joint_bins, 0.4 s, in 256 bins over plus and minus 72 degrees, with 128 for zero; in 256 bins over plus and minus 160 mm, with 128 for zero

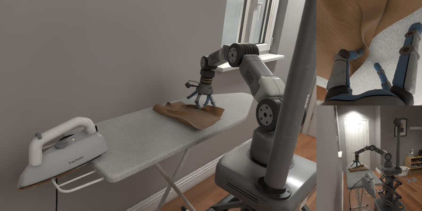R joints 26 53 61 2 61 62, 489 -222 896, 8 -1 -100, 3 -100 1, 39, tips 0 -27 123, 95 0 110, 0 26 123, -93 0 111. Torso joints 200. Camera -259 763 1361, 69 -63 -36, -66 -75 4

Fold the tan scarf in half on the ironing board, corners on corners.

133 134 113 128 137 123 79 128 128 128 128 128 128 128 128 128 128 128 128 128
